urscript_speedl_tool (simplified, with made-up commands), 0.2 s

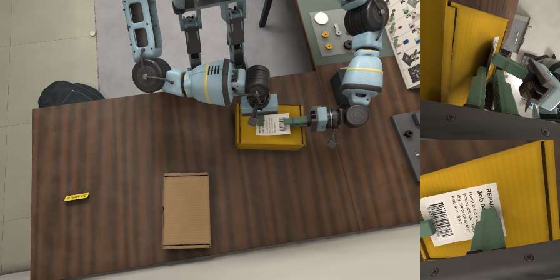R 183 922 317, 21 95 -24, -98 21 0, 0. L 272 913 312, -95 30 0, -30 -95 1, 12. Base. Camera 1008, 1 96 26, 100 -1 0

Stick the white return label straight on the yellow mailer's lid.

right: speedl(in_tool([0.000, 0.000, 0.000, 0.00, 0.00, 0.00]), a=5)
right: rq_move(255)
left: speedl(in_tool([-0.001, -0.002, -0.044, 0.00, 0.00, 0.00]), a=5)
left: rq_move(227)
set_base([0.000, 0.000, 0.00])
